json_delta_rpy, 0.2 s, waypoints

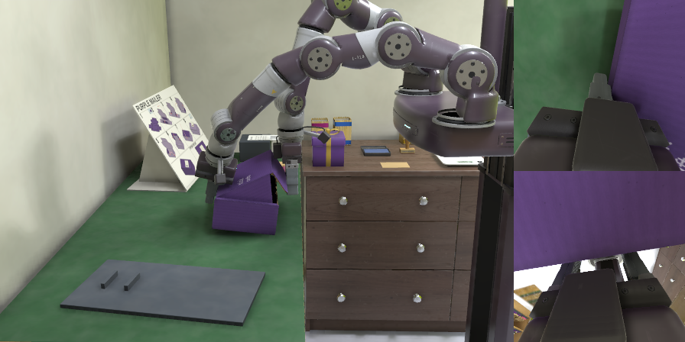R 427 -15 86, -1 -1 -100, 0 -100 1, 70. L 639 23 71, 23 -35 -91, -97 1 -25, 0. Base. Camera 495 1422 561, 2 -96 -29, -100 -1 -2

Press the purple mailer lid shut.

{"right": {"position": {"x": 26.1, "y": -0.4, "z": 16.1}, "rotation": {"roll": 0.1, "pitch": -0.2, "yaw": -0.2}}, "left": {"position": {"x": -1.3, "y": 0.1, "z": -0.6}, "rotation": {"roll": 0.1, "pitch": 0.1, "yaw": 0.0}}, "base": {"forward": -0.1, "left": -0.2, "turn_left": 0.0}}
